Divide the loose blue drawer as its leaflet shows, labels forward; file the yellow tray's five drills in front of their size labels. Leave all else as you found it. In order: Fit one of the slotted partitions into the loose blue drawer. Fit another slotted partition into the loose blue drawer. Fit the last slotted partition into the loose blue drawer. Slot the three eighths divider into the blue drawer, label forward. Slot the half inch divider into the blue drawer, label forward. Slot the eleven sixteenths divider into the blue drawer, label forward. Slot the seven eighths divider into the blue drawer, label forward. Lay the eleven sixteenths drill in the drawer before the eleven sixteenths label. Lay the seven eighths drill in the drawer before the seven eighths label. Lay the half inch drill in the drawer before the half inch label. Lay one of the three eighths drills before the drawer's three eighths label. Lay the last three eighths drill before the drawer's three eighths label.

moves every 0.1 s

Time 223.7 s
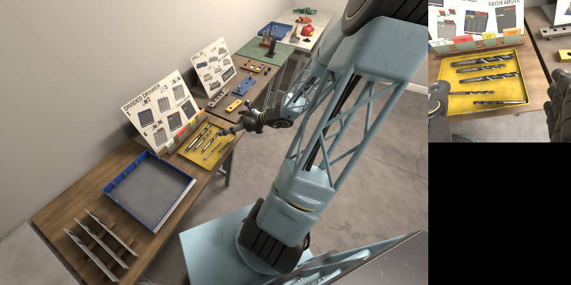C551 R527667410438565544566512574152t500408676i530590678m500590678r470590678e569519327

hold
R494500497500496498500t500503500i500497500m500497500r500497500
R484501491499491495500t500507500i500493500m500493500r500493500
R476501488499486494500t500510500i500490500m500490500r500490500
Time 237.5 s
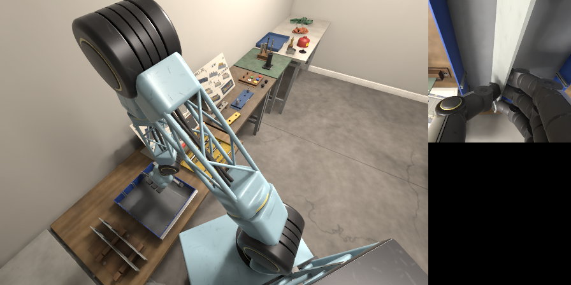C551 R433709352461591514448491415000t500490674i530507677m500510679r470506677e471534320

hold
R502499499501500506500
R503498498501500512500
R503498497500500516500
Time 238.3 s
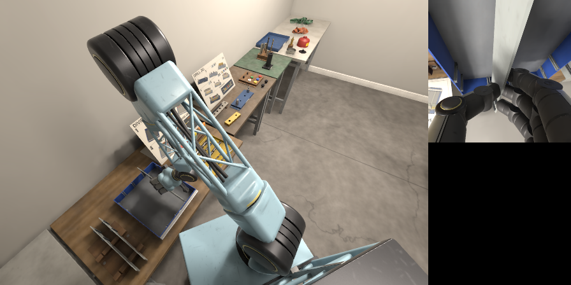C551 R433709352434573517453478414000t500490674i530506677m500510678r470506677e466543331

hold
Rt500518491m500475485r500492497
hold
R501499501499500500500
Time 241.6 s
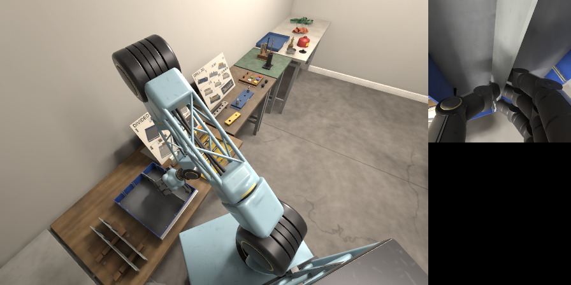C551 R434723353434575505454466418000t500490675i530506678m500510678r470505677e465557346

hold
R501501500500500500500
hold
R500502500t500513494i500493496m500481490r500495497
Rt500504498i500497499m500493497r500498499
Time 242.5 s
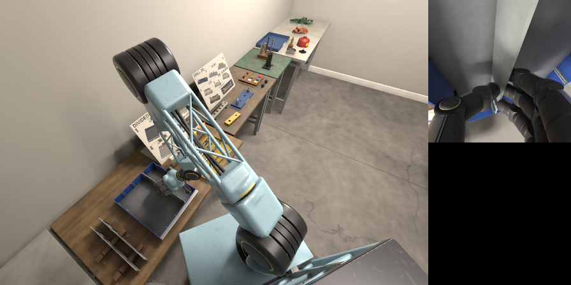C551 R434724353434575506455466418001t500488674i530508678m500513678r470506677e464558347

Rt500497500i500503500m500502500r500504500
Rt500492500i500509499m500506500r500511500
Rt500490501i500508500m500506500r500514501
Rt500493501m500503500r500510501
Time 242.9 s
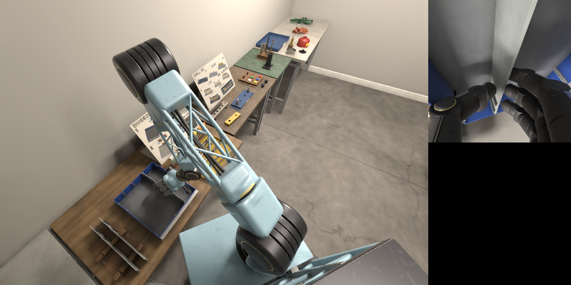C551 R434724353434575506455466418013t500481675i530515678m500518678r470517678e464558347

Rt500497501i500503501r500503501
Rt500500501r500499500
hold
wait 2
R500484500
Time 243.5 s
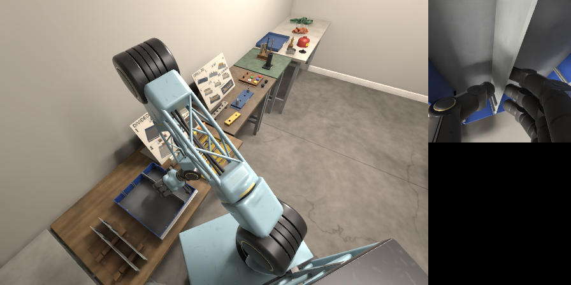C551 R434723353434575505455466418014t500480676i530517678m500518678r470518678e464558347

R498469497
R491468484501500497500
R482477470501500494500
R474487460501500493500
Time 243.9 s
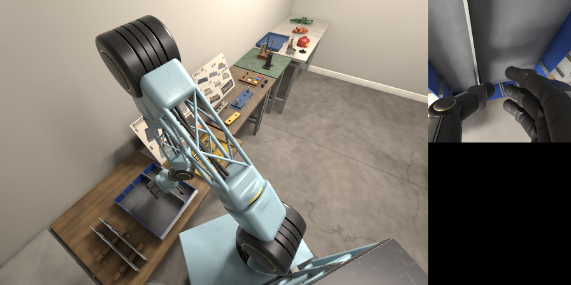C551 R428711345438578506453469417014t500480676i530517678m500518678r470518678e468544334

R472495456501500492500
R473498455501499491500
R472498454502499492500
R473498456502500492500
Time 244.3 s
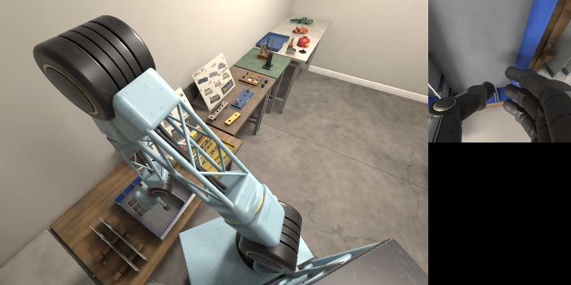C551 R417711325448585508450477416014t500480676i530517678m500518678r470518678e461538312

R473499457501500492500
R473498458501500492500
R474498457502499492500
R474498457502499492500
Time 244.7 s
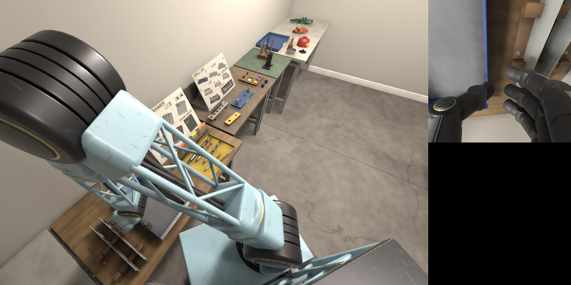C551 R405710306459591509449485416014t500480676i530517678m500518678r470518678e457535291

R474499458501500492500
R473499457501500492500
R473500456502499492500
R478507463502499493500
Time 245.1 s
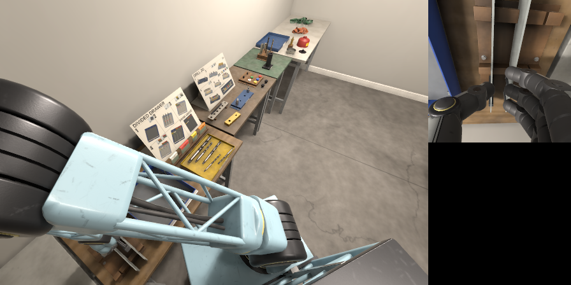C551 R395710289469594511448492415014t500480676i530517678m500518678r470518678e454537270

R484515474501500496500
R491513486
R497505495500500500500
hold
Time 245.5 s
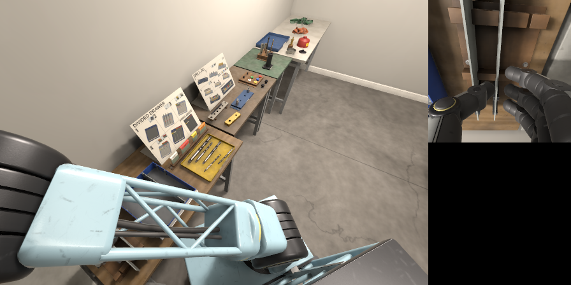C551 R390715282473595512447495415014t500480676i530517678m500518678r470518678e450542262

hold
R499508502
R498517503
R498521502
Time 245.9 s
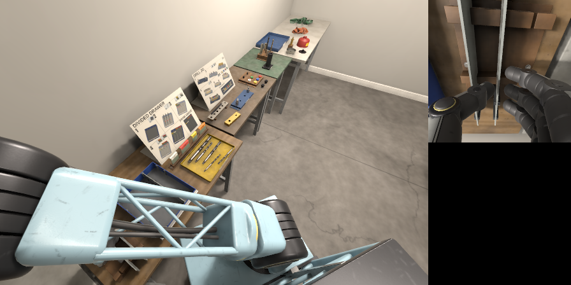C551 R390720283473595512447495415014t500480676i530517678m500518678r470518678e447544263

R499520501
R500512500
hold
hold
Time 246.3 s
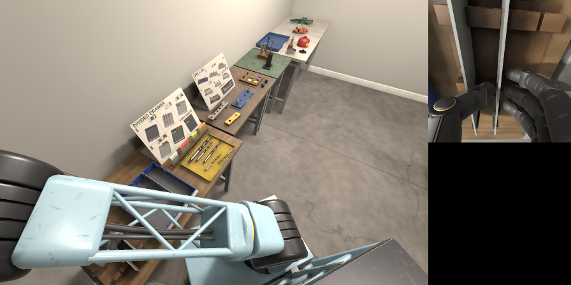C551 R390724283472595512447495415014t500480676i530517678m500518678r470518678e443549262

R501499500
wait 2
Rt500504500i500496500m500497500r500497500
Rt500505500i500495500m500495500r500495500
Rt500505500i500495500
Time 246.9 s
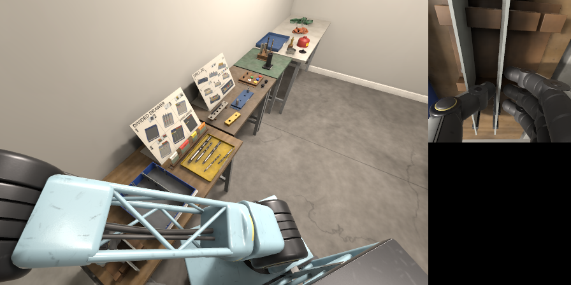C551 R390724283472595512447495415010t500482676i530515678m500516678r470516678e443549263

Rt500505500i500494500m500495500r500495500
Rt500505500i500494500m500495500r500495500
Rt500505500i500495500m500495500r500495500
Rt500501500i500499500m500495500r500495500
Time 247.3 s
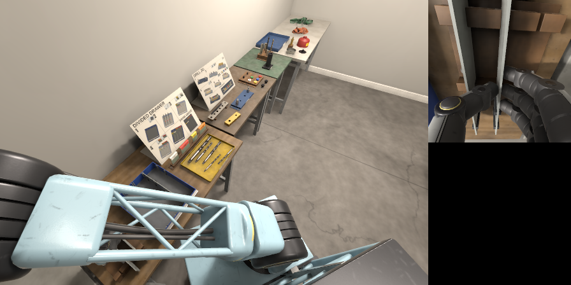C551 R390724283472595511447495415000t500487676i530510679m500510678r470511678e443549263

Rt500510495i500494497m500496498r500496498
Rt500520489i500489494m500492495r500491495
Rt500528484i500485492m500488493r500488493
R500492500t500526485i500486493m500488494
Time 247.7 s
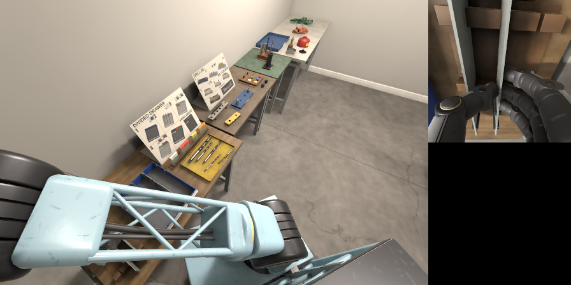C551 R390724283472595511447495415000t500488675i530508678m500509677r470509677e443549263

R500479500t500525486r500487494
R501465501i500486494
R502454502
R507456512
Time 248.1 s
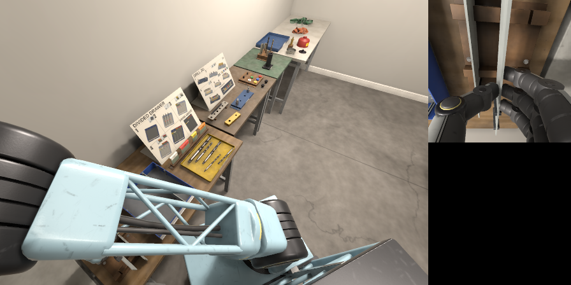C551 R390713283472595511447495415000t500489675i530508678m500509677r470509677e453539264

R516469527
R521485539499500500500
R524495543
R525500543499500501500
